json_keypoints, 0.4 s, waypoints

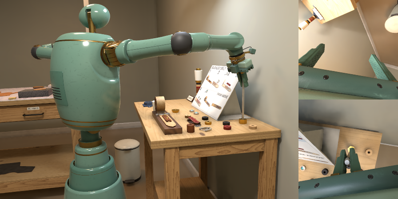R 528 -603 1052, 36 -7 -93, -17 -99 1, 10. L 355 398 1165, 73 -18 -66, -16 89 -42, 110. Base. Camera -556 -1213 1201, 62 76 -17, 77 -64 -4
{"right": {"points": [484.5, -594.5, 1164.0, 530.2, -588.7, 1052.2, 525.2, -617.7, 1052.5]}, "left": {"points": [266.7, 419.9, 1243.4, 344.4, 456.1, 1137.2, 364.7, 340.0, 1192.1]}, "base": [0.0, 0.0, 0.000]}

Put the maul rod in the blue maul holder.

{"right": {"points": [484.1, -593.6, 1166.5, 528.9, -592.8, 1054.8, 525.5, -612.5, 1055.1]}, "left": {"points": [266.5, 420.2, 1243.3, 344.3, 456.3, 1137.1, 364.6, 340.2, 1192.1]}, "base": [0.1, 0.1, 0.000]}
